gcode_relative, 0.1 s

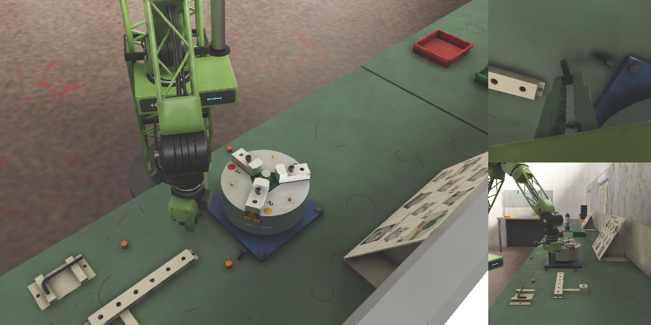R 809 -8 27, 0 0 -100, -90 43 0, 12. Base. Camera 1393 -28 838, -68 16 -72, 20 98 2

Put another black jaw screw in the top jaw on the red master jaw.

G91 G1 X-1.9 Y2.8 Z9.9 A1.4 B-1.1 C0.0 S0.0
